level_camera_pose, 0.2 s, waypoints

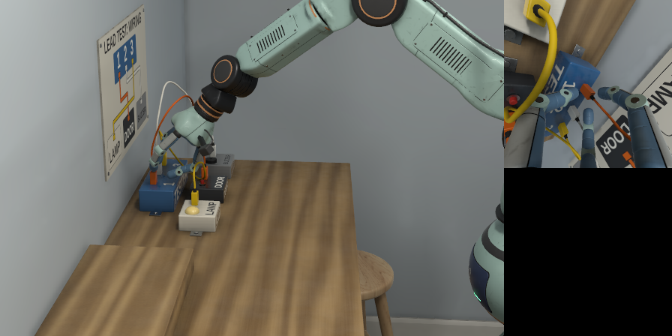R -189 614 1685, -61 79 4, -78 -61 8, 34, tips 0 -25 147, 22 13 147, -21 13 147. Base. Camera 1557, 0 34 94, 100 0 0
R453654671439579504422439508034t500500500i500500500m500500500 B500500500

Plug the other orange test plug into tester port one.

R461644670440580504420440508042t500497500i503501500m496502500
